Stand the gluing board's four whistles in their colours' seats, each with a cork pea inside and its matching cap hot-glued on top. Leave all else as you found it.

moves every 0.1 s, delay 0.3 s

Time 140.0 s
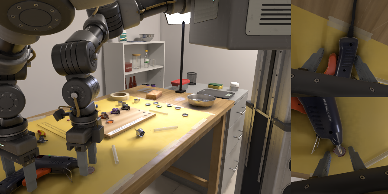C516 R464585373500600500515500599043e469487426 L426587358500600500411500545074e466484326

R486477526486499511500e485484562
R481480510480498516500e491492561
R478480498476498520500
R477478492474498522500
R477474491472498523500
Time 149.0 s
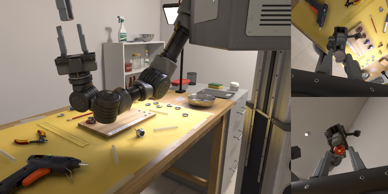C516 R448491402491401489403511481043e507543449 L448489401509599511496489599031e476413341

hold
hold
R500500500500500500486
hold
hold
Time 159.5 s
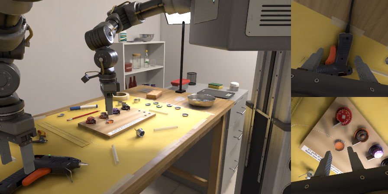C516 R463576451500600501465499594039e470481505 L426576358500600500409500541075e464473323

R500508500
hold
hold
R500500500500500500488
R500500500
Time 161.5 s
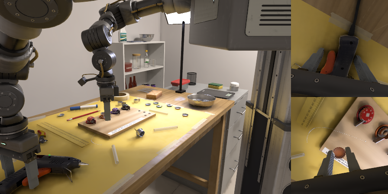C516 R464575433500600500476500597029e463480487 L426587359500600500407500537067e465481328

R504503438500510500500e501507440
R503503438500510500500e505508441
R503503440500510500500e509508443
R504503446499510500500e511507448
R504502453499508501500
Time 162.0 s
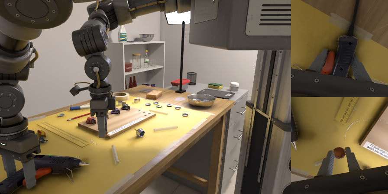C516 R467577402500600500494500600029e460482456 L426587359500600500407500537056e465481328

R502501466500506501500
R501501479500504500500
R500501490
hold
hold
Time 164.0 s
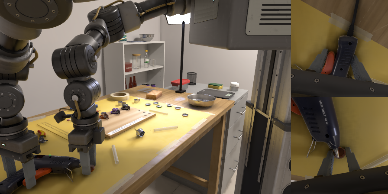C516 R463589375500600500511500599029e469491429 L426587359500600500407500537056e465481328

L497499502500500500490
L498499502500500500490
L498500501
hold
hold
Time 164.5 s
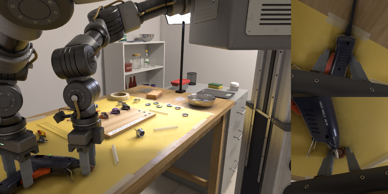C516 R463589375500600500511500599029e469491429 L424587359500600500407500538047e465482330

hold
L502499499500501500510
L504499498500501500512
L504499498501502501500
L504500499500502500490
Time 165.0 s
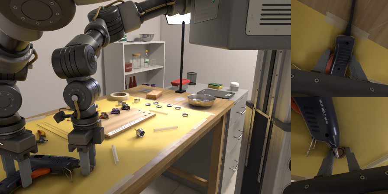C516 R463589375500600500511500599029e469491429 L424587360500600500407500538045e465482331

L501500500500501500490
L499500502500501500490
L498500502500500500490
L497500502500500500490
L497500501500500500490
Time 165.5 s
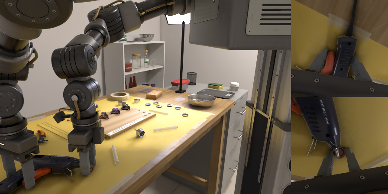C516 R463589375500600500511500599029e469491429 L425587359500600500408500540055e465481329

L498500500500500500490
L499500500500500500490
L500500500500500500490
L500500500500500500490
hold
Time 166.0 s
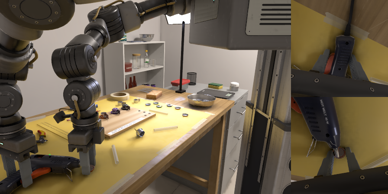C516 R463589375500600500511500599029e469491429 L424587360500600500409500541047e465482331

hold
R500500500500500500514 L503500499500500500509
L507500497500500500521
L508500497
L505500497500500500526
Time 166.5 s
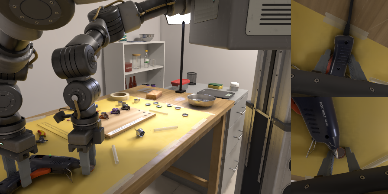C516 R463589375500600500511500599029e469491429 L424587360500600500409500541043e465482331

L502500499
R500498501
R500491501
R500481502
R500468508
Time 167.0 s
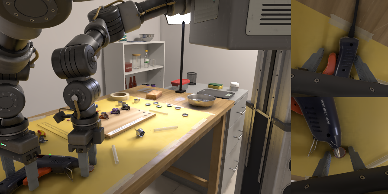C516 R463589375500600500511500599043e469491428 L426587358500600500409500540074e465481328

R499459517499500500500
R496462529497500502500
R492470535493501506500
R486478524486501511500
R481481508479502516500
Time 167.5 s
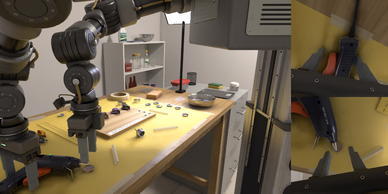C516 R463577378499600500511501599043e465484434 L426587358500600500409500540074e465481328

R478480497475502519500e500506561
R477477492472502521500e506513563
R477473489470502522500
R478469489468502522500e528545570 L500498500
R479465491467502523500e545567569 L501494500
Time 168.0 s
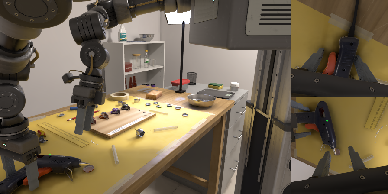C516 R456565387479594473511529595043e460481463 L426587359500600500409500541074e465481328

R480463495468502523500e560581557 L501489500500500500497
R481458498466503525500e570585539 L504480502500504500500
R482453501463503527500e565572520 L510472504501509500500
R485447506459502529500e554556507 L521476508501520500493
R489443511457502531500e541542495 L533489513500532500486
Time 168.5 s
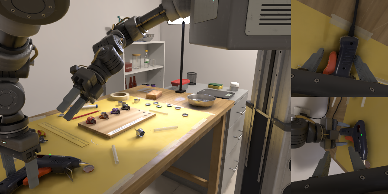C516 R445549381451555433494575566043e475504494 L426585358500600500409500541074e465479327

R495443517457501531500 L540499517500540500500
R502445523456500531500 L542501519500542499493
R508448528456499532500 L543502517500542499500e499496505
R514452533456498532500 L543501518500542500495e499500508
R518458537457497532500 L541501516500539500500e500507506
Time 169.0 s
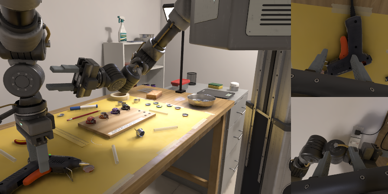C516 R439523385441477423457590507043e498529498 L438577364499600500432499573057e464470322

R521465540458497531500 L536501515500535500500e500507507
R520477534466497527500 L527501511500527499500
R516488525475498520500 L518501507500518499500
R510496514486499512500 L510500504500509500500
R505500505 L504500502500503500497
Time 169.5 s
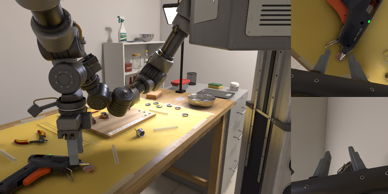C516 R444500403474409467422540452043e508544472 L458578373500600500494500600045e464470325

R502500501498500501500 L501500501500501500497
R500500500 L500500501500500500497
L500500500
hold
hold
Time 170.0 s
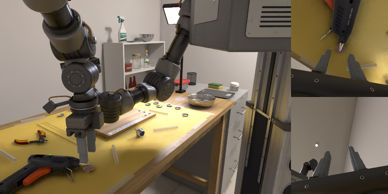C516 R449497410492401489418513444043e513547453 L463578375500600500512500599042e464470327

hold
L499504501
L499510502
L499519502
L500524502e504524502
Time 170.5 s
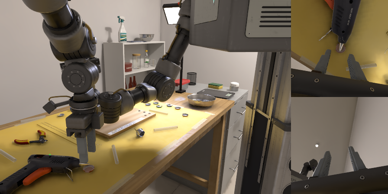C516 R448497410491401489418513444043e513547452 L463578375500600500512500599042e464470327

L500522501e504523500
L500516500e504519497
L500508500500500500500e502510498
Le501504499
hold
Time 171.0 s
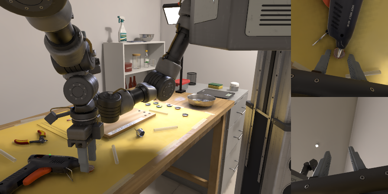C516 R448497410491401489418513444043e513546451 L463587376500600500511500599042e465478328

L500499500500500500484
L500500500
hold
hold
hold
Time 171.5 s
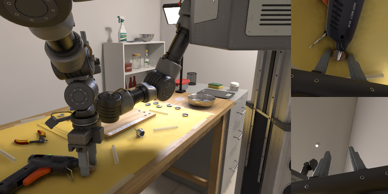C516 R448497410491401489418513444043e513546451 L463589376500600500511500599042e465481328

hold
L505499499
L511496498
L515487498
L515475499500499500500
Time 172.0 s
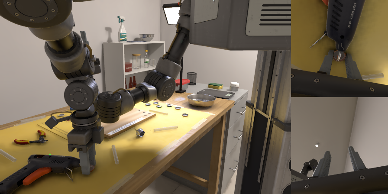C516 R448497410491401489418513444043e513546451 L463589376500600500511500599029e465481328

L509457502501496499500
L503443505501492498500
L497432509502488498500
L496427512502485497500e499447496
L496424513502483497500e501444496
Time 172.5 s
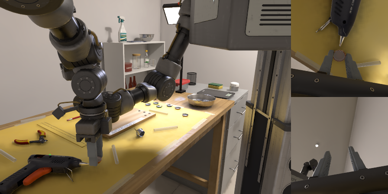C516 R448497410491401489418513444043e513546451 L469579375500600500509499600029e464475325

L496424513502482496500e504447496
L496425513502482496500e507449496
R501500499 L495425513502482496500e510448498
R504500498 L496425514502483496500e515441501
R509500496 L495425515501483496500e518442502
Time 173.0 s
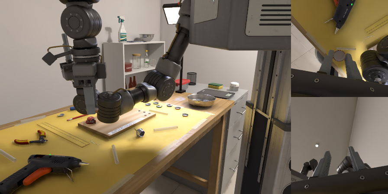C516 R448497410491401489418513444043e513546451 L467543381503600505484496599029e464450322

R517500492 L496428519501484496500e518452507
R524500489 L497434523501486496500e518457514
R528500486 L498448529501490497500e518461523
R528500487500501500500 L498464533501494499500e514472530
R522500490 L499480529
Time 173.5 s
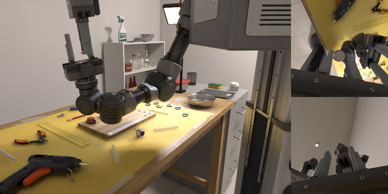C516 R452497408491401489418513444043e515547453 L464506388507599509456495589029e471423322

R513500494 L499489520
R506500496 L499496509
L499499502
hold
R500500500
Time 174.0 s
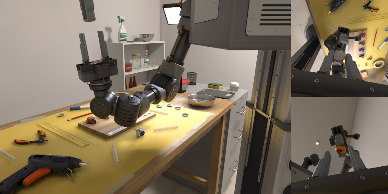C516 R464497403491401490418513445043e518549456 L463489401508599511447495584029e477411334

hold
R500498500
R499493499501500500500
R498486498501500501500
R498480497
